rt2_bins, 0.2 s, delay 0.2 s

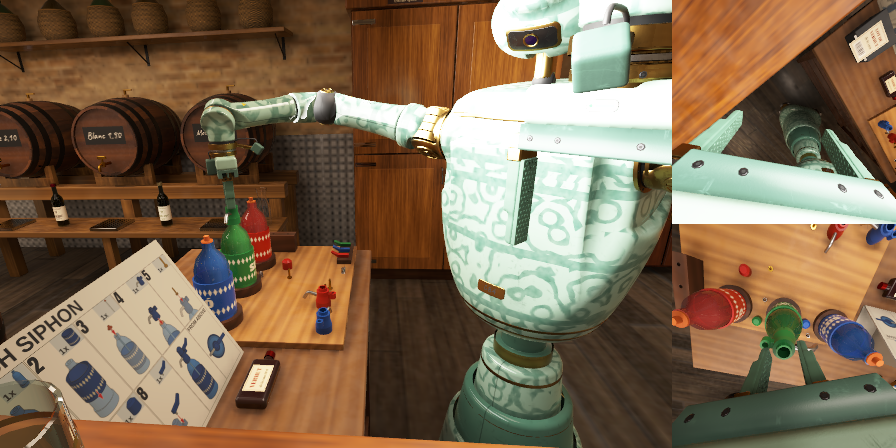R 469 -555 269, 0 0 -100, 24 97 0, 36. L 465 282 409, 0 0 -100, 0 -100 0, 110. Base. Camera 775 401 531, -52 -79 -33, -83 56 -4

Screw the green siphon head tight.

0 128 128 128 128 128 167 171 128 128 128 128 128 128 0 128 128 128
